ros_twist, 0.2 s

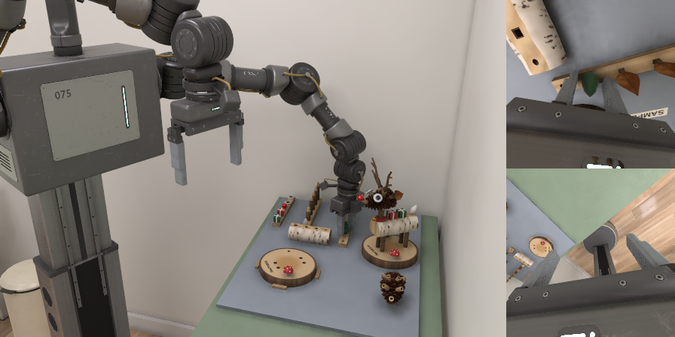R 527 4 1353, 0 0 -100, 0 -100 0, 110. L 364 670 892, 0 0 -100, 5 100 0, 40. Base. Camera 1122 -469 1662, -66 64 -38, 70 71 -2

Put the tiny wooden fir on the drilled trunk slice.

right_twist: {linear: {x: 0.000, y: 0.000, z: 0.000}, angular: {x: 0.00, y: 0.00, z: 0.00}}
right_gripper: {position: 0.110}
left_twist: {linear: {x: 0.000, y: -0.005, z: -0.002}, angular: {x: 0.00, y: 0.00, z: 0.00}}
left_gripper: {position: 0.040}
cmd_vel: {linear: {x: 0.000, y: 0.000}, angular: {z: 0.00}}
